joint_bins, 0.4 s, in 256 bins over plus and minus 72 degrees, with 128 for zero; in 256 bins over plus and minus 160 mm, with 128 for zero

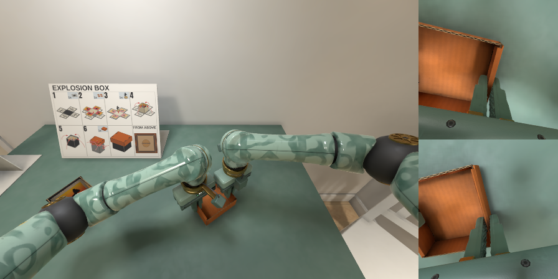R joints 88 24 -97 97 107 -94 69, 466 -69 834, -2 3 -100, 57 -82 -3, 8. L joints 59 16 -67 103 104 -134 -21, 423 37 826, -1 0 -100, -57 82 0, 6. Torso joints 283. Base. Camera 172 0 1326, 75 -1 -66, -1 -100 0

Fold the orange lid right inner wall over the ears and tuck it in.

123 134 135 125 134 135 114 0 128 128 128 128 128 128 128 1 128 128 128 128
